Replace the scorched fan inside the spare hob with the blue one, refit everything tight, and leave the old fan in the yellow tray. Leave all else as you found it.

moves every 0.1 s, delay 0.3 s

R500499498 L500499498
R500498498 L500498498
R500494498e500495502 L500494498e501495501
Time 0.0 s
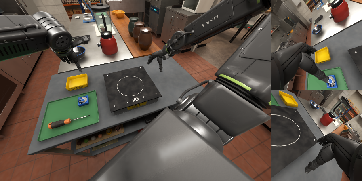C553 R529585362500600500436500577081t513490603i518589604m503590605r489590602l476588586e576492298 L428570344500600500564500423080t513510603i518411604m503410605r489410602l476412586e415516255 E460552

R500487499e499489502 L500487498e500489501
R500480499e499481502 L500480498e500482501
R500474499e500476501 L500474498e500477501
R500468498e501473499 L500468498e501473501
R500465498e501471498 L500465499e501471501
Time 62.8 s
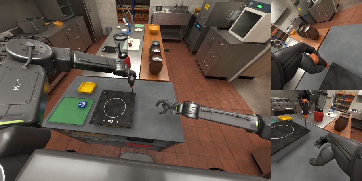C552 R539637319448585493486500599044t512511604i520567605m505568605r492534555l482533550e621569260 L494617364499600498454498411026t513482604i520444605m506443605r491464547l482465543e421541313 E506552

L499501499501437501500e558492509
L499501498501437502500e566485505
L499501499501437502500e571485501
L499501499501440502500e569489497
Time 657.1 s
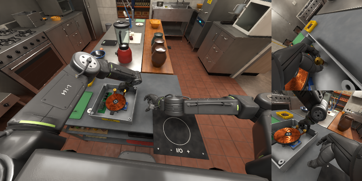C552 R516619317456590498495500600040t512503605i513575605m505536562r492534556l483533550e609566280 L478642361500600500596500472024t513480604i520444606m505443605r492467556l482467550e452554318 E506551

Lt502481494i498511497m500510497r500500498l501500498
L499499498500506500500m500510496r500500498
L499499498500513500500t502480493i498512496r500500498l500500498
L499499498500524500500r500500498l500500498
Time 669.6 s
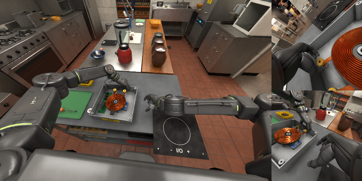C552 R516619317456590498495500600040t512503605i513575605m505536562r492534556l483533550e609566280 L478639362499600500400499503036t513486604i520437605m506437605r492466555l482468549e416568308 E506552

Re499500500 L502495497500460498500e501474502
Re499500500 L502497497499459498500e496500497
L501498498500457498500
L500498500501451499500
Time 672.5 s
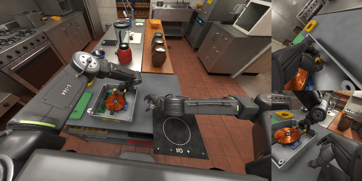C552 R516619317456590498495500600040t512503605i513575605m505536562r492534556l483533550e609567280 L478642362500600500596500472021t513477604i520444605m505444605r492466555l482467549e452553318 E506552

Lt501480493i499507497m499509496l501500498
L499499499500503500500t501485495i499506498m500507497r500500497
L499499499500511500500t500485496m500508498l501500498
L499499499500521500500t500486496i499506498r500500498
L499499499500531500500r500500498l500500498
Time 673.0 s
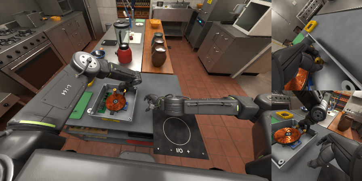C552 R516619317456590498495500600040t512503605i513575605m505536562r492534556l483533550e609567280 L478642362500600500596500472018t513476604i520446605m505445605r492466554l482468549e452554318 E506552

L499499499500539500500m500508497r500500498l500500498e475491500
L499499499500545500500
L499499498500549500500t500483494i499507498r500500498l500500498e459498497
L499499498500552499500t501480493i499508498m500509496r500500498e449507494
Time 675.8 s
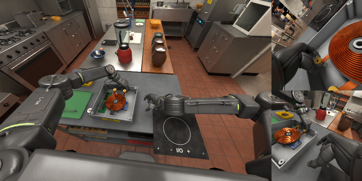C552 R516619317457590498495500600040t512503605i513575605m505536562r492534556l483533550e609565280 L478641362500600500403500523016t514475604i520446605m505446605r491464547l482465543e421572310 E506551

L501499499t500502500i500498500m500499500
Lt500502500i500498500m500498500
Lt499505500i500495500m500494500r500500501l500500501
Lt499508500i500493500m500492500r500501504l500501503
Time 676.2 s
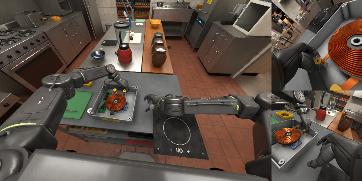C552 R516619317457590498495500600040t512503605i513575605m505536562r492534556l483533550e609565280 L478642362501600500404501528020t515477604i520445605m505444606r491464547l482465543e423571311 E506551

Lt498506500r500501503
Lr500502505l500501503
Lr500500503
Lr500499503l501502503
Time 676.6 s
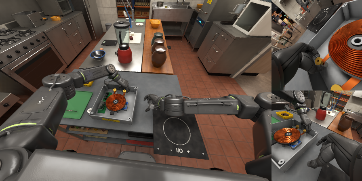C552 R516619317457590498495500600040t512503605i513575605m505536562r492534556l483533550e609565280 L478642362501600500404501528029t514482604i520440605m505439606r491464548l481465544e423571311 E506551

L500499499500499501500r500500502
L500494499500490501500r500500502l501501502
L500488499500479500500l500500502
L499484499500462500500r500500501
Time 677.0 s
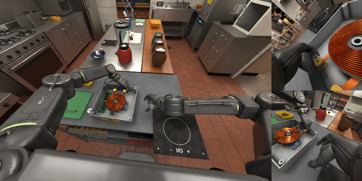C552 R516619317457590498495500600040t512503605i513575605m505536562r492534556l483533550e609565280 L479642362501600500404501528036t513485604i520437605m505436606r492465553l482466547e423571311 E506552

L499482499500448500500r500501501
L499484498500446500500e471464492
L501488497501451498500
L502491497501457498500
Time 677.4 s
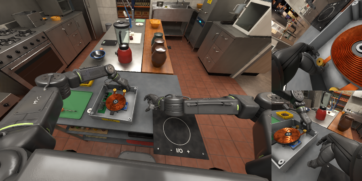C552 R516619317456590498495500600040t512503605i513575605m505536562r492534556l483533550e609565280 L478639362499600500400499509037t513486604i520437605m505436606r492465555l482468550e417569309 E506551

Re500500500 L501494497500459498500e502467503
Re500500500 L502496497499459498500e498490499
L502497497500458498500e493513495
L501498499501455499500
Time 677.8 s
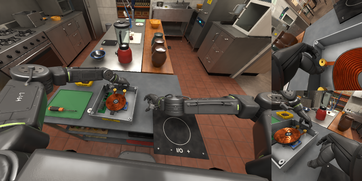C552 R516619317457590498495500600040t512503605i513575605m505536562r492534556l483533550e609565280 L478635362498600501411498454037t513486604i520437605m505436606r492466555l482467550e410556308 E506552

L500497501502447499500
L500497502502438500500e515523506
L500498502502432500500e528517513
L501498501502429500500e543509520
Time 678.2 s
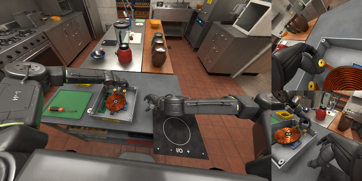C552 R516619317457590498495500600040t512503605i513575605m505536562r492534556l483533550e609566280 L478635361499600498440498420037t513486604i520437605m505436606r492466555l482467550e408556307 E506551

L501501500502428500500e554494524
L501504499501429501500e567481526
L500509499501429502500e579472524
L499511499501431503500e584473518
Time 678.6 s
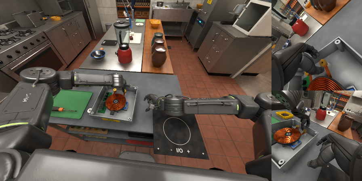C552 R516619317457590498495500600040t512503605i513575605m505536562r492534556l483533550e609566280 L478635361500600498506498400037t513486604i520437605m505436606r492466555l482467550e415562309 E506552

L499513500501439503500e577482510
L499512500501451502500e562493504
L500508500501468501500
hold
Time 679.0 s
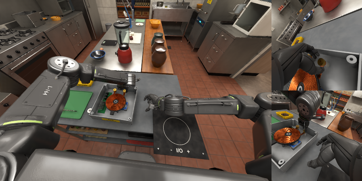C552 R516619317457590498495500600040t512503605i513575605m505536562r492534556l483533550e609566280 L479638361501600498574498433037t513486604i520437605m505436606r492466555l482467550e437556317 E506552

hold
L499500499
hold
hold
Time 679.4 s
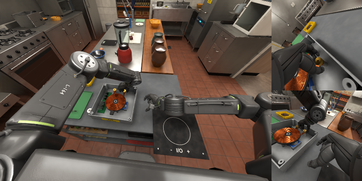C552 R516619317456590498495500600040t512503605i513575605m505536562r492534556l483533550e608565280 L478641361500600500595500470037t513486604i520437605m505436606r492466555l482467550e451553318 E506552

Lt500494500i500505500m500506500
Lt500489500i500511500m500512500
Lt500496499i499502500m500502499
Lt501489498i499505499m500505498r500500498l501499499
Lt500501500i500503500m500504500r500500501l501500500
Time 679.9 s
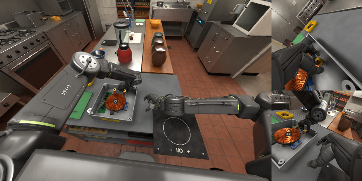C552 R516619317456590498495500600040t512503605i513575605m505536562r492534556l483533550e609565280 L478641361500600500596500472035t513485604i520437605m505437606r492466555l482467550e452554318 E506552

Lt500495499i500504499m500504499r500501500
Lt501488497i499507499m500506499r500500499l500500499
Lt502479493i498509497m500509496r500500497l500500498
L500499499500504500500
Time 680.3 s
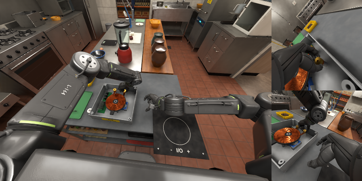C552 R516619317456590498495500600040t512503605i513575605m505536562r492534556l483533550e609565280 L478641361500600500596500472021t513477604i520444605m505444605r492466554l482467549e452554318 E506552

L499499499500511500500t502479493i499510497m500510496r500500498l501500498
L499499499500522500500r500500498l501500498
L499499499500532500500t501480493r500500498
L499499499500540499500r500500498l500500498e475489500
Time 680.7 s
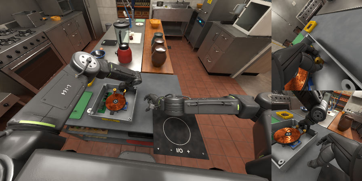C552 R516619317456590498495500600040t512503605i513575605m505536562r492534556l483533550e609565280 L478641361499600500595500470017t514476604i519445605m505446605r492466553l482467548e452554318 E506551

L499500499500546499500
L499500498500550499500r500500498l500500498e458499497
Re499501500 L499500498500552500500e448509493
L500500498500552500500e442521489
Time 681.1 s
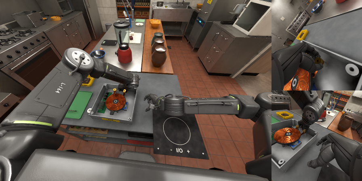C552 R516619317456590498495500600040t512503605i513575605m505536562r492534556l483533550e609566280 L478642362500600500579500439017t514476604i520446605m505446605r492466551l483467546e447551318 E506552

L500499499500552499500r500499499l500499499e442525485
L499499499501552499500
L499499499501552499500e457510484
L499499499501552500500
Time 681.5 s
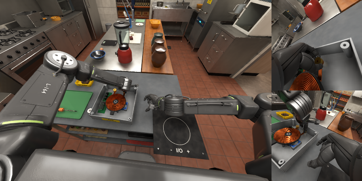C552 R516619317456590498495500600040t512503605i513575605m505536562r492534556l483533550e609566280 L479642361499600499534499406017t513476604i520446605m505446605r492467549l482467544e433552316 E506551

L500499499501552500500r500499499l500499499e473501488
L500500499500550499500e481498491
L500500499499547499500e493493497
Re499498501 L501500499499544499500e507483504
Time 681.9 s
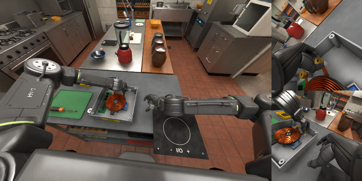C552 R516619317457590498495500600040t512503605i513575605m505536562r492534556l483533550e609566280 L478642361499600500477500403017t514475604i520446605m505446605r492466548l482466544e418556312 E506551

Re500498501 L501500499500538499500i498511496m500511495r499499499e514482507
L501499500501531499500
L501499500502527500500
L501499500501527500500e486540490
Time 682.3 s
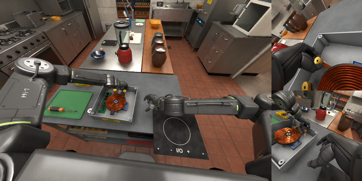C552 R516619317457590498495500600040t512503605i513575605m505536562r492534556l483533550e609566280 L479642361499600499431499428017t513475604i520446605m505445605r492465547l482465543e414554309 E506551

L500499500500534500500
L499499499500542499500t500480493i499509498
L500499499500548499500
L500499498499549498500
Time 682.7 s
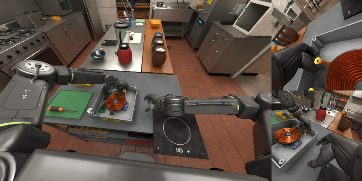C552 R516619317457590498495500600040t512503605i513575605m505536562r492534556l483533550e609565281 L479642362499600500412499452017t514476604i520447605m505447604r491464547l482465543e413556310 E506551

L500499498499544498500
L500499498499537498500e532512510
L501499498500525499500
L501499498500514500500t498484495i498508498m500508497
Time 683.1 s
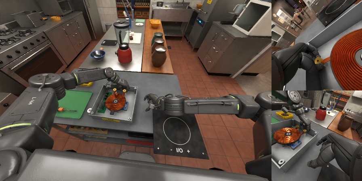C552 R516619317457590498495500600040t512503605i513575605m505536562r492534556l483533550e609565281 L478642362499600500400499500017t515476604i520446605m505446605r491464547l482465543e415568308 E506552

Lt499494498i499503499m500503499
Lt500501500i500499500m500499500
Li500499500m500499500
Lt500501500i500498500m500498500
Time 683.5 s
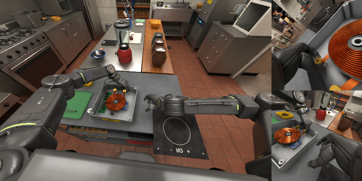C552 R516619317457590498495500600040t512503605i513575605m505536562r492534556l483533550e609565280 L478642362501600500404501527017t514476604i520446605m505446605r491464547l482465543e422572310 E506551

Lt500501500i500497500m500498500
Lt500504500i500494500m500495500r500500501l500500501
Lt499508500i500492500m500493500r500501503l500501503
Lt498507500i500494500l501502503
Lt498503500m500496500r500502505l501501504
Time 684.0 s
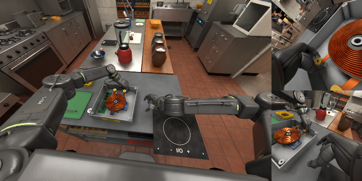C552 R516619317457590498495500600040t512503605i513575605m505536562r492534556l483533550e609565280 L479642361500600500404500528022t515479604i520444605m505444605r491464547l482465543e423572310 E506551

L499498499500499500500r500500504
L499494499500491500500r500500503l500500502
L499488499500479500500r500500503l500500501
L499484499500462500500r500500502l500500501e466480489
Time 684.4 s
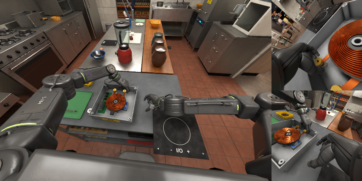C552 R516619317457590498495500600040t512503605i513575605m505536562r492534556l483533550e609565280 L479642361500600500404500528036t513486604i520436605m505437605r491465550l482467546e423572310 E506552

L499482498500448501500l500500501e464469490
L500484498500446500500r500500501l500500501e471463492
L501488497500451498500l500500501e485461498
L502492498501457498500e498459503
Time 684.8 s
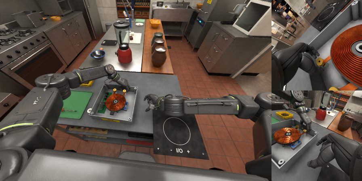C552 R516619317456590498495500600040t512503605i513575605m505536562r492534556l483533550e609565280 L478640362499600500400499509036t513485604i520436605m505437605r491466554l482467548e417569309 E506552

L501494497500460498500e503466504
Re500501500 L502496496500460498500e498490499
L502497497500459498500l501500501e493513495
L501497499501456499500
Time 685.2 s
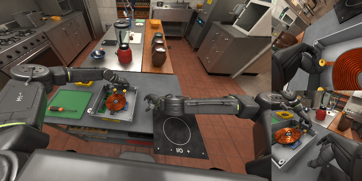C552 R516619317457590498495500600040t512503605i513575605m505536562r492534556l483533550e609565280 L478636362498600500411498455036t513485604i520436605m505437605r491466555l482467549e410556308 E506552

L500498502502448499500
L500498502502439499500e514526505
L500498502502433500500e526518512
L501498501502430500500e540508519
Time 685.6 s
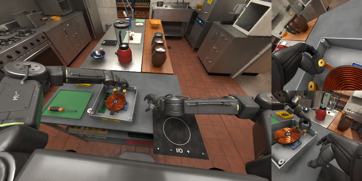C552 R516619317457590498495500600040t512503605i513575605m505536562r492534556l483533550e609566280 L478635360499600498439498421036t513485604i520436605m505437605r491466555l482467550e408556307 E506551

L501500500502429501500e553494524
L501503499501428501500e566482526
L500508499501428502500e580473525
L499511499501430502500e584472519
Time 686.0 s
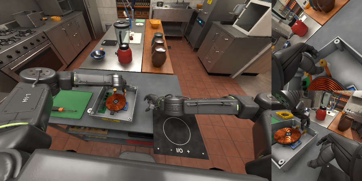C552 R516619317457590498495500600040t512503605i513575605m505536562r492534556l483533550e609566280 L478635361500600498504498400036t513485604i520436605m505437605r491466555l482467550e414562309 E506552

L499513500501438503500e576481510
L499512501501450502500e562493504
L500508501501467501500e542501501
L500504500501482500500
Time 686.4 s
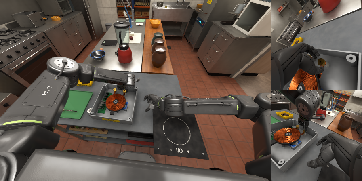C552 R516619317457590498495500600040t512503605i513575605m505536562r492534556l483533550e609566280 L479639361501600498573498432036t513485604i520436605m505437605r491466555l482467550e436556317 E506551

hold
hold
hold
hold
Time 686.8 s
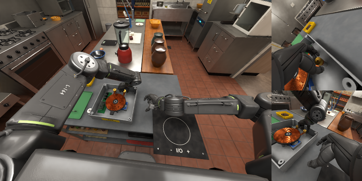C552 R516619317456590498495500600040t512503605i513575605m505536562r492534556l483533550e608566280 L478642361500600500595500470036t513485604i520436605m505437605r491466555l482467550e451554318 E506551

Lt500495500i500506500m500505500
Lt500490500i500511500m500510500
Lt500497500i500502500m500501500
Lt501490498i499505499m500504499r500500499l500500499
Lt500499500i500504500m500503500r500501500l500501500
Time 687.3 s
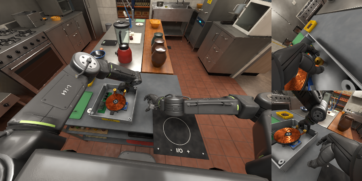C552 R516619317456590498495500600040t512503605i513575605m505536562r492534556l483533550e609566280 L478642361500600500596500472034t513484604i520437606m505437605r491466555l482467550e452554318 E506552

Lt500497500
Lt500503501i500499500m500501501
Lt501493499i499503499m500502499r500500499
Lt501484495i498507497m499506497r500500498l500500498
